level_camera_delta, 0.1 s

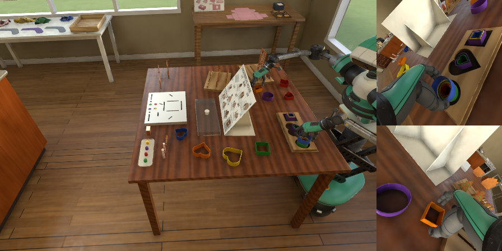R 506 990 1506, -1 100 -2, -94 -1 -33, 71, tips 15 4 124, 24 89 125, 7 89 125, -10 40 66, -21 39 60. L 643 961 924, 0 100 0, 85 0 -52, 64, tips 15 -7 125, 24 -86 126, 6 -86 125, -10 -42 56, -22 -42 51. Base. Camera 1033, -2 68 73, 100 3 0

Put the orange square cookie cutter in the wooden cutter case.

R500514500500500500487t500509500i500491500m500492500r500500500l500500500 L500506500500500500485t501489500i500505500m500506500r500500500l500500500 B500500500
